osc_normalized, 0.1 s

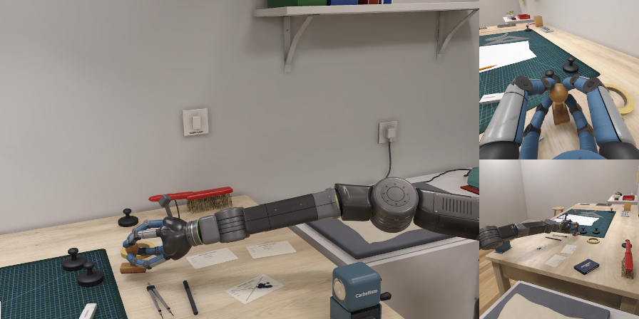R 822 -459 82, 84 -48 -25, -50 -51 -70, 27, tips 0 -20 146, 20 0 146, 0 23 146, -24 -1 146. Camera 972 668 591, -35 -90 -26, -93 37 -4

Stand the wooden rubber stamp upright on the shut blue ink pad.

[-0.107, -0.053, 0.036, 0.000, -0.001, -0.007, 0.83, 0.000, 0.000, 0.000, 0.000, 0.000, 0.000, 0.000, 0.000, 0.000, 0.006, 0.000, 0.000]
